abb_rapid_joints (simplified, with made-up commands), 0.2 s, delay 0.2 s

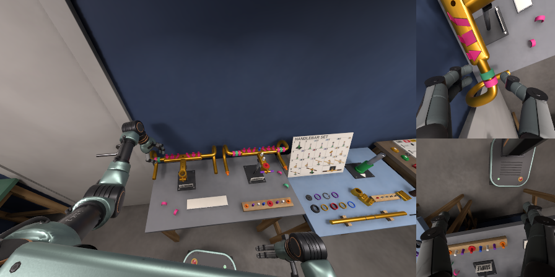R joints -40 14 128 12 -88 -85, 203 -270 944, -2 2 -100, -6 100 2, 126, tips 0 -75 146, 12 74 147, -12 74 147. L joints 30 20 67 31 -97 -22, 573 351 1026, 5 -22 -97, -96 26 -11, 49, tips 0 35 146, 12 -31 147, -12 -32 147. Torso joints 932. Base. Head 6 47. Camera 131 9 1693, 68 7 -73, 11 -99 0
T_ROB_R: MoveAbsJ [-39.6,14.3,127.8,12.3,-88.0,-84.9], v10, fine, tool0;
T_ROB_R: g_MoveTo 126.1;
T_ROB_R: Set_thumb [0.0,-74.9,145.6];
T_ROB_R: Set_index [11.5,73.7,146.7];
T_ROB_R: Set_middle [-11.5,73.7,146.7];
T_ROB_L: MoveAbsJ [30.3,20.4,67.0,31.0,-97.0,-22.2], v10, fine, tool0;
T_ROB_L: g_MoveTo 49.5;
T_ROB_L: Set_thumb [0.0,34.9,145.9];
T_ROB_L: Set_index [11.5,-31.1,146.7];
T_ROB_L: Set_middle [-11.5,-32.3,146.6];
Set_torso [931.8];
Set_base [0.0,0.0,0.0];
Set_head [6.2,47.1];

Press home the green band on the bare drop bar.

T_ROB_R: Set_index [11.5,73.6,146.8];
T_ROB_R: Set_middle [-11.5,73.6,146.8];
T_ROB_L: MoveAbsJ [30.5,19.0,68.2,26.4,-98.4,-25.6], v100, fine, tool0;
T_ROB_L: g_MoveTo 49.7;
T_ROB_L: Set_thumb [0.0,34.0,145.9];
T_ROB_L: Set_index [11.5,-32.6,146.7];
T_ROB_L: Set_middle [-11.5,-32.0,146.5];
Set_base [0.1,0.0,0.0];
